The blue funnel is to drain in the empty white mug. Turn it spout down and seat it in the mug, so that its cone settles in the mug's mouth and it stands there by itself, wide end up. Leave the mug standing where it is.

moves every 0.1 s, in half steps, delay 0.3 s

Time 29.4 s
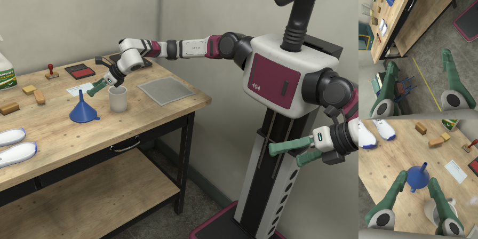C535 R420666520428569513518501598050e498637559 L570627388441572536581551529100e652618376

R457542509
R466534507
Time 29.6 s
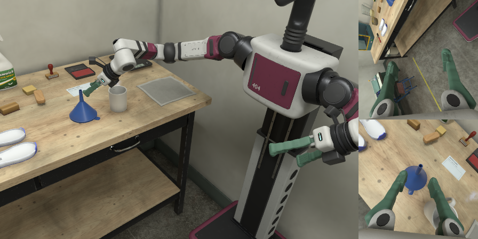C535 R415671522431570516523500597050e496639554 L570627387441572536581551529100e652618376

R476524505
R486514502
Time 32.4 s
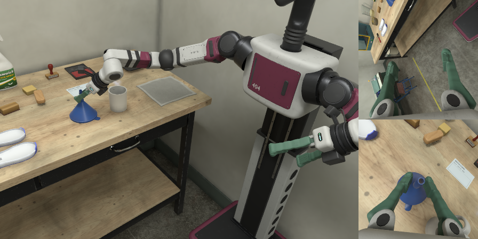C535 R405680524430569516523500597026e494642547 L570627387441572536581551529100e652618376

R502498501500500500473
hold
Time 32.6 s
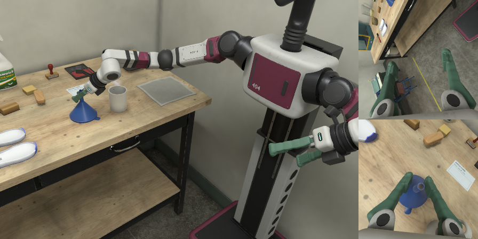C535 R403680524430569516523500597026e494642546 L570627387441572536581551529100e652618376

hold
L500500500
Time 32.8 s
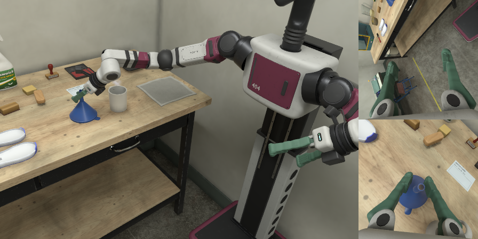C535 R404680524430569516523500597026e494642546 L570627387441572536581551529100e652618376

hold
hold
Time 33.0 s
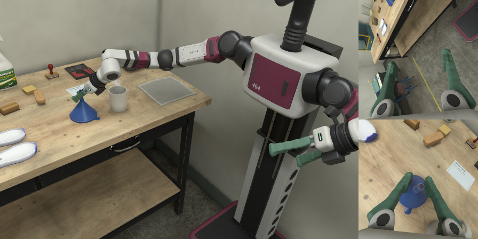C535 R404680524430569516523500597024e494642546 L570627387441572536581551529100e652618376

hold
hold
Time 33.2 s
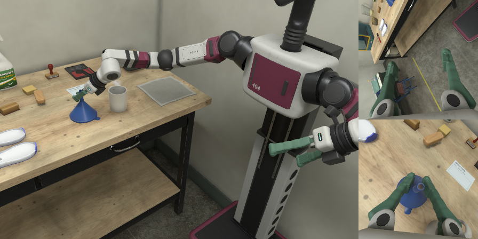C535 R404680524430569516523500597009e494641546 L570627387441572536581551529100e652618376

hold
hold
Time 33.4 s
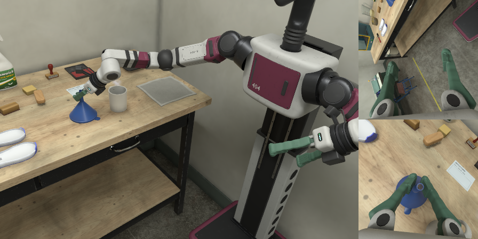C535 R404680524430569516523500597009e494642546 L570627387441572536581551529100e652618376

R503482497495498498500 L478512510504502502460
R508464492491496491500 L455524524506506505460
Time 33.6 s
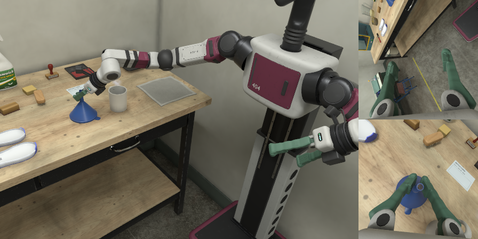C535 R404680524430569516523500597008e494642546 L570627387441572536581551529100e652618376

R517458481485492485500 L433532532510508507460
R530458467478490481500 L420540537510508507500
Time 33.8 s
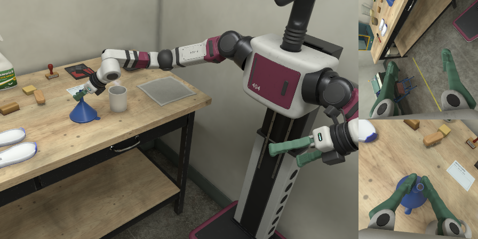C535 R404679524430570516522501597008e494641547 L569627388441572537581551529100e649622375

R546466455475490478500 L415542539509510509460
R557474446474490475500 L417540540509510509460
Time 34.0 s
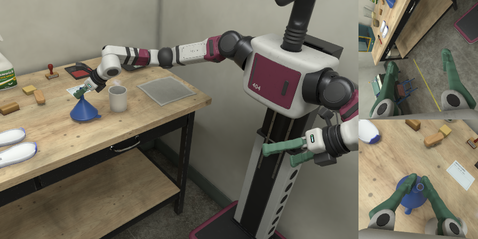C535 R405674523433573511521504598008e493637549 L563630391441569541580552528099e639632374

R565482437471488476500 L422540538509508509460
R572490431471488476500 L424538534509508509460
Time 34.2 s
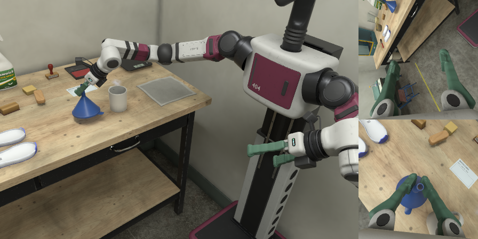C535 R409670518438578502517512598008e493635551 L554635395440566546580553527084e626642376

R578498427474488475500 L426538533509508509500
R578504423474488475500 L429536532508506506500
